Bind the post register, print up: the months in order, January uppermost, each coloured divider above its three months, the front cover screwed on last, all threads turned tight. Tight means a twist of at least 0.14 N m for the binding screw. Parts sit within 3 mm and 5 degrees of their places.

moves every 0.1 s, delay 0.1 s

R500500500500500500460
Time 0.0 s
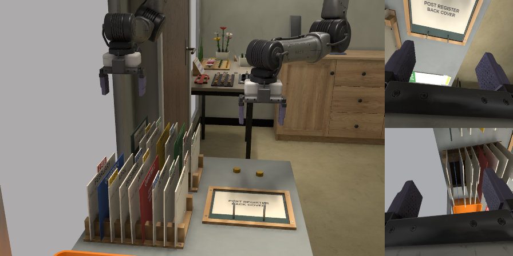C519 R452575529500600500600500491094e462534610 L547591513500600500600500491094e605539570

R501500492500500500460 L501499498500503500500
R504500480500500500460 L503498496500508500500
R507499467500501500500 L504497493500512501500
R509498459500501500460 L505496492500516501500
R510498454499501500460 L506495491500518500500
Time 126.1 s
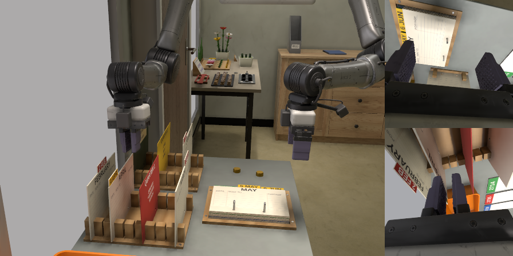C519 R460601487503600492599496484013e476563572 L566601488500600500489500401094e632552537

R487519501507497503500
R496531500
R501534500
R501530500
R500521500
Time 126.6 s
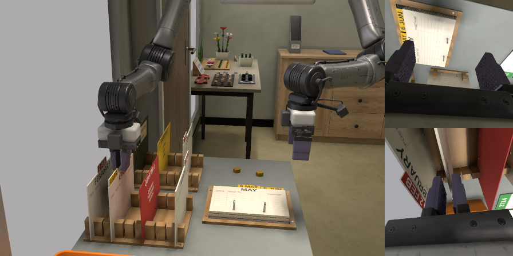C519 R455614487500600500599500488013e472560566 L567601488500600500489500401094e632552537

R500512500
R500505500
R500502500
hold
hold
R500500500500500500487
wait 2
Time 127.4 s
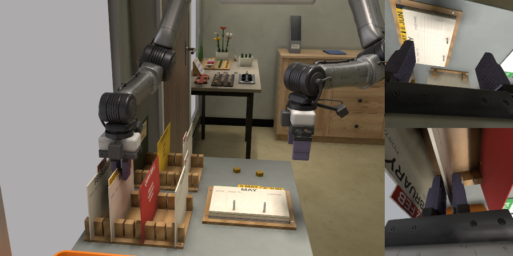C519 R455619487500600500599500488013e473560566 L567601488500600500489500401094e632552537

hold
hold
hold
hold
hold
R500489500498500500500
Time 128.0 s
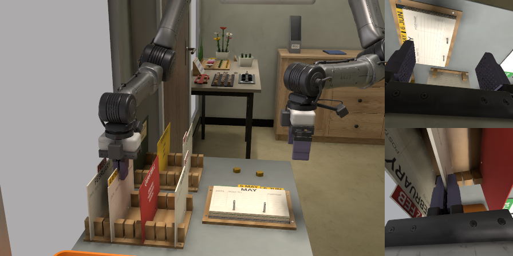C519 R455619487500600500599500488002e473560566 L566601488500600500489500401094e632552537

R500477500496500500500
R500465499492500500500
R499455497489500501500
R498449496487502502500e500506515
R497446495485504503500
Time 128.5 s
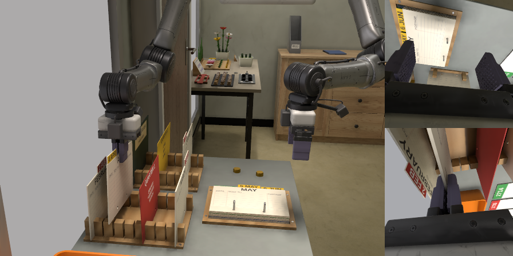C519 R455605486499599488599500488002e472562572 L567601488500600500489500401094e632552537

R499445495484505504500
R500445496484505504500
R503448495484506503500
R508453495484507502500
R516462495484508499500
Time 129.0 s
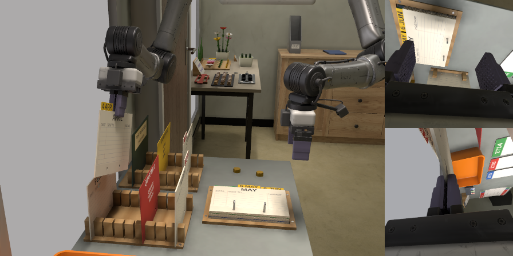C519 R455575484490591461598501479000e472564577 L566601488500600500489500401094e632553537

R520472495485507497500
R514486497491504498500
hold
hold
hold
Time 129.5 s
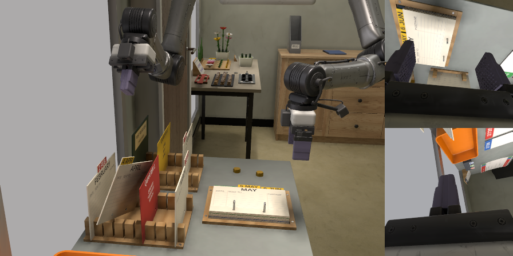C519 R462563482487582444595494470000e479566578 L567601488500600500489500401094e632553537

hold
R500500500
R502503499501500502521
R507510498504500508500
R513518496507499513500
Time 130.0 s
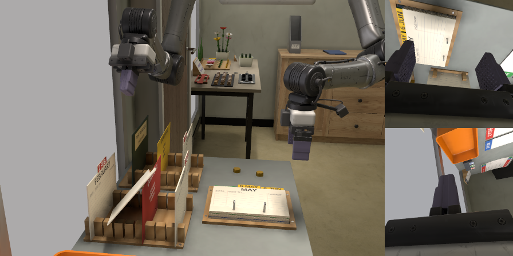C519 R462563482486582445595496470000e479566578 L566601488500600500488500401094e632553537

R518526493508499515500
R522531491508499516500
R526534491508499515500
R527536491508499515500
R527537490508499515500
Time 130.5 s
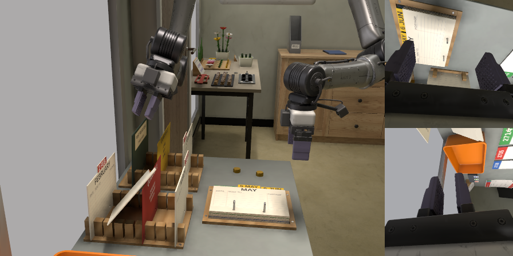C519 R472578478465583456593526473021e484566576 L567601488500600500489500401094e632553537

R524537489508499515500
R517539489508499515500
R507538489508499515500
R496532491508498514500
R488525493507499512500
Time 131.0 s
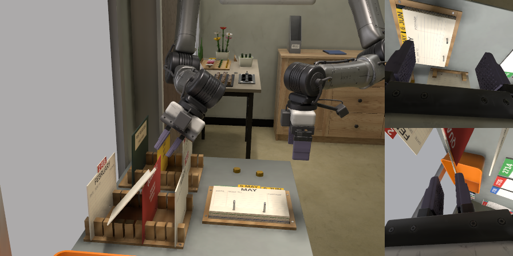C519 R482598473442575468581555481021e492565568 L567601488500600500489500401094e632553537

R484521493
R484517493501500502500
R487513495
R492508497
R497504499
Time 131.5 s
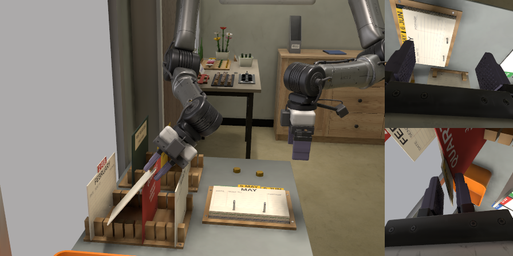C519 R475609469434569472574565485021e491562561 L566601488500600500488500401094e632553537

hold
hold
R500500500500500499479
hold
hold
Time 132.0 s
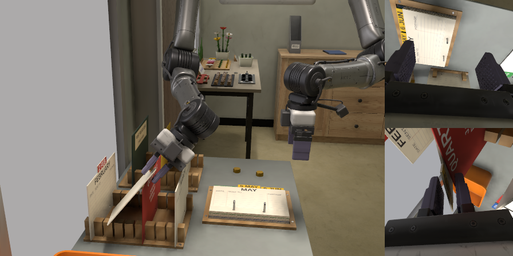C519 R474610468434570472575564485021e491561560 L567601488500600500489500401094e632553537

hold
hold
hold
R500499500
R502492500500500499500
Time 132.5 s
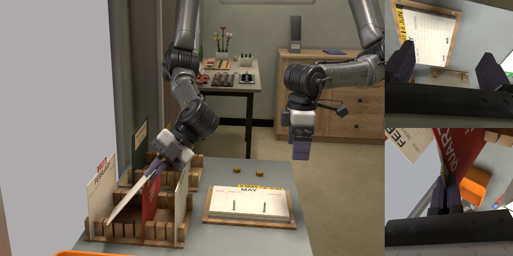C519 R474610468434570472575564485002e491561560 L567601488500600500489500401094e632553537

R503483500500500497500
R501473500499500493500
R499466500499500489500
R499458500499500488500e490500503
R500452500498501490500
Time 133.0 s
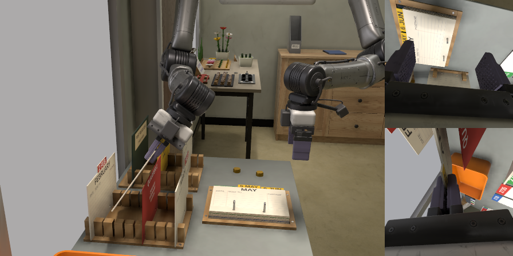C519 R475597469444578471583554485002e489562563 L567601488500600500488500401094e632553537

R503448500498501492500
R506446501497502493500
R510446501496502493500
R512448502494503493500
R516453502492504492500
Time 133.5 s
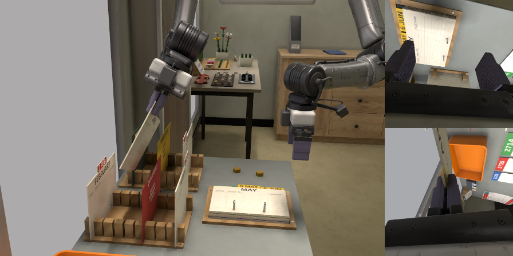C519 R478569469456584467590539480002e488561560 L566601488500600500489500401094e632553537

R519459502489504490500
R523470504488504489500
R525480505487504488500
R527491507486503488500
R527500508485503488500
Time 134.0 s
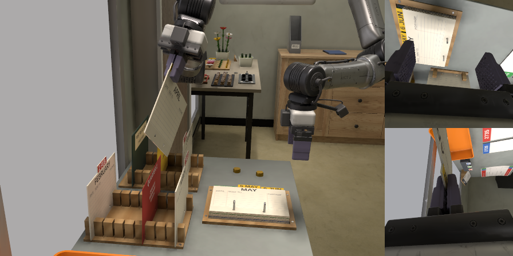C519 R490551472470582451593514467002e497561559 L567601488500600500489500401094e632553537

R526512510485503488500
R525520512485502488500
R523527514485502488500
R521532515485502488500e512512551
R520535517486501488500e509509553
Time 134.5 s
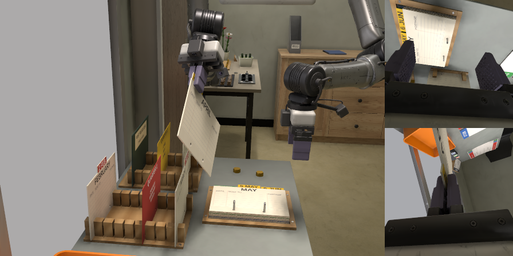C519 R503561478485570430591482463002e508568578 L567601488500600501488501401094e632553537

R518536518486501488500e508505553
R516537519486501487500
R514537519486501487500
R513535519486502487500
R512533518487502486500
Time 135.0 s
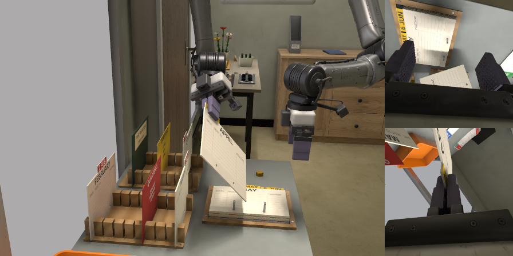C519 R512581488498552414582452469002e513571606 L566601488500600501489501401094e632552537

R511531518488502485500
R509529518488503486500
R508527519488504486500
R508525518489505485500
R507525517490505484500
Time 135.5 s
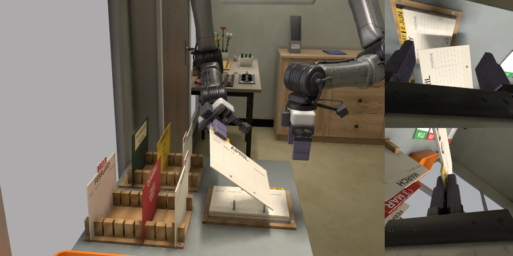C519 R518597498504530405564426479002e514568622 L567601488500600500489500401094e632552537

R506525517491505484500
R506525519493506483500
R506525519494506483500
R505526519495505483500
R503527519497505484500
